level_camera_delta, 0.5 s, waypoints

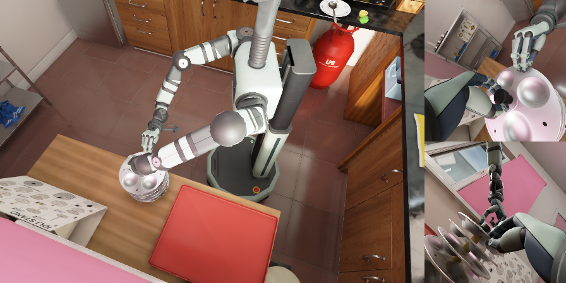R -256 908 462, -16 41 -90, -8 -91 -40, 0, tips 10 33 104, 17 44 105, 4 46 105, -8 36 47. L -273 873 378, 1 100 1, 87 0 -50, 29, tips 13 -18 104, 20 -60 106, 5 -59 105, -9 -34 55. Base. Camera 1049, 0 87 49, 100 0 0

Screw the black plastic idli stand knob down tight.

R500502499501500500500t503525487i500488494m501487492r500500500 L500503500500536500481t503472490i498515495m500514495r500500498 B500500500
